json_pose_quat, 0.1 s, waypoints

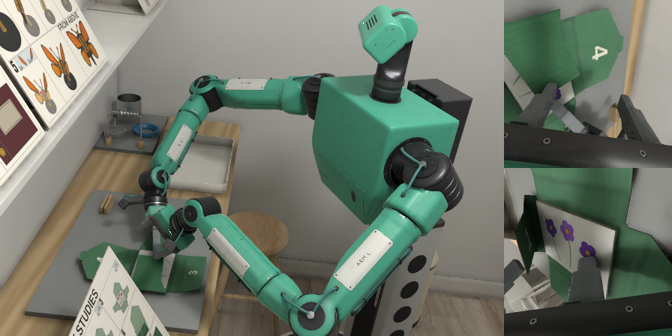R 577 -176 837, 14 70 -70, -12 -69 -71, 0. L 615 -112 924, 47 -53 -71, 47 -53 71, 77. Base. Camera 943 1089 1840, -39 -79 -48, -91 39 10
{"right": {"position": [0.577, -0.176, 0.837], "rotation": [0.383, -0.919, 0.084, -0.042], "gripper": 0.000}, "left": {"position": [0.615, -0.112, 0.924], "rotation": [0.357, 0.863, 0.330, 0.134], "gripper": 0.077}, "base": [0.000, 0.000, 0.000]}

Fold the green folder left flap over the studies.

{"right": {"position": [0.576, -0.175, 0.833], "rotation": [0.380, -0.920, 0.085, -0.040]}, "left": {"position": [0.600, -0.105, 0.893], "rotation": [0.356, 0.863, 0.332, 0.137], "gripper": 0.041}}
